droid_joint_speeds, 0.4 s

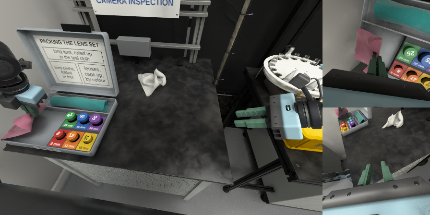R joints 115 73 -90 123 113 -41 -35, 464 -189 142, 24 75 -62, 95 -30 0, 28. L joints 137 80 -108 116 78 -99 39, 420 482 109, -2 31 -95, 7 -95 -31, 3. Torso joints 368. Base. Head 8 50. Camera 204 11 465, 64 9 -77, 14 -99 0

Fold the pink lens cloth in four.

[0.01, 0.00, 0.01, 0.00, 0.00, -0.01, 0.01, 0.74, 0.11, -0.10, -0.05, 0.10, 0.09, -0.04, 0.15, 1.00, -0.005, 0.000, 0.000, 0.000, 0.00, 0.00]
